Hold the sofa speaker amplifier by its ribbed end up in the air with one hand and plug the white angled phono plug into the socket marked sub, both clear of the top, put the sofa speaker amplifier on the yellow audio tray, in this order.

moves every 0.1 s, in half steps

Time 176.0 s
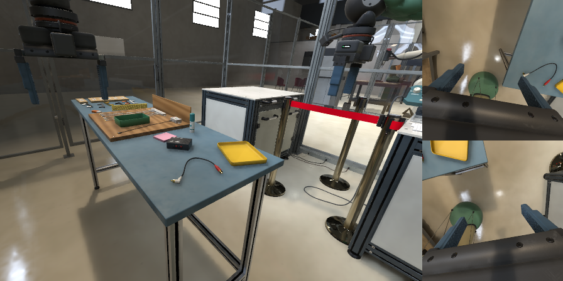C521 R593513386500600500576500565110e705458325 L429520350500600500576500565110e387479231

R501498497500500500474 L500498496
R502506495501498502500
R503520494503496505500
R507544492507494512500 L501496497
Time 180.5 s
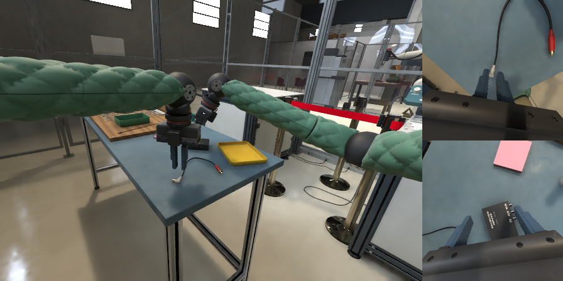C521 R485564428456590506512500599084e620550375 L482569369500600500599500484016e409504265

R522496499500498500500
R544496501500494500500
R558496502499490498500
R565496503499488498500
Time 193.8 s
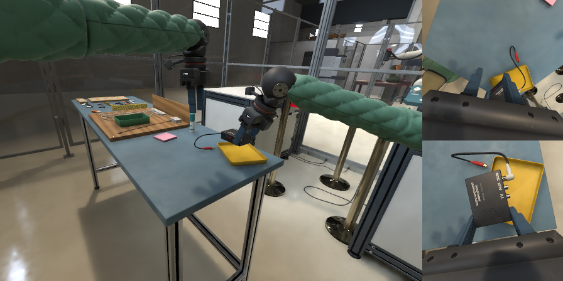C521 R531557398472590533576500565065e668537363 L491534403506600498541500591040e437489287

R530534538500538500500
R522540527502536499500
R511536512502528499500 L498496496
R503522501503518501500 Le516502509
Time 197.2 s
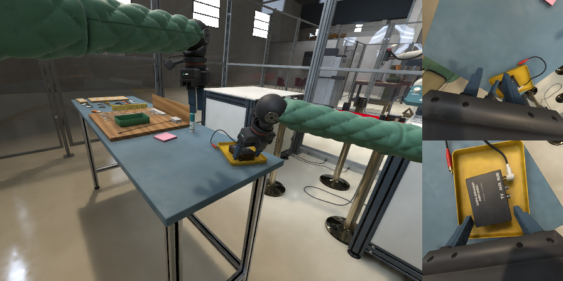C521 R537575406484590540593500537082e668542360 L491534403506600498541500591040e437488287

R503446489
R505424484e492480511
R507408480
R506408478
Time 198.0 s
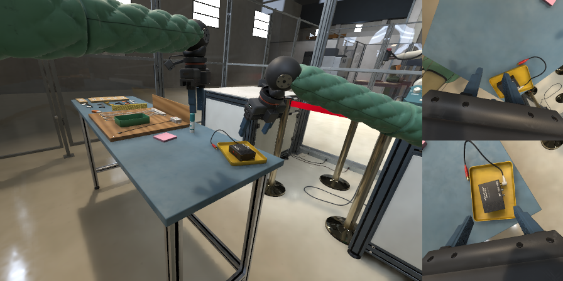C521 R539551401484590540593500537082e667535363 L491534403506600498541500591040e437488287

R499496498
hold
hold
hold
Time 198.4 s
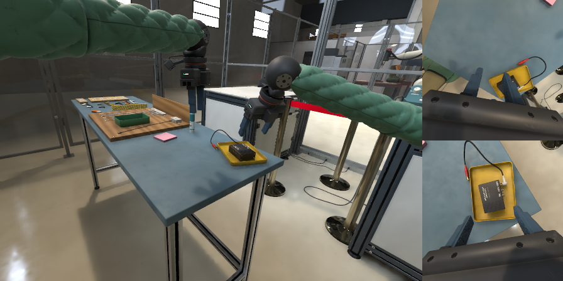C521 R539551401484590540593500537082e667535363 L491534403506600498541500591040e437488287

hold
hold
hold
hold
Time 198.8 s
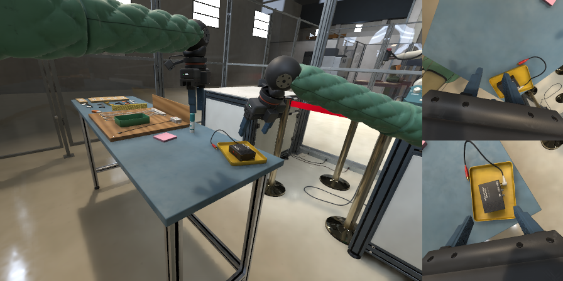C521 R539551401484590540593500537082e667535363 L491534403506600498541500591040e437488287

done
